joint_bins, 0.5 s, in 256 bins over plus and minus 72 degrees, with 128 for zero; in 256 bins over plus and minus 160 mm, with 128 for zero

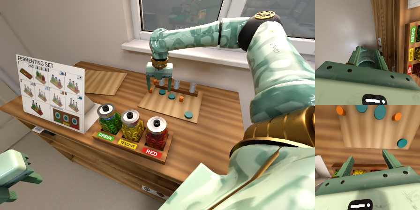R joints 122 58 -123 94 129 -91 104, 507 -367 151, 0 1 -100, -72 -70 -1, 84. L joints 124 39 -115 130 114 -85 118, 403 149 168, 17 1 -98, 9 -100 0, 40. Torso joints 301. Base. Head -40 45. Camera 143 -52 519, 54 -45 -71, -64 -77 0

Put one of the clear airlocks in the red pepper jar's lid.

123 146 129 109 125 124 81 196 128 128 128 128 128 128 128 93 129 128 128 128 128 128
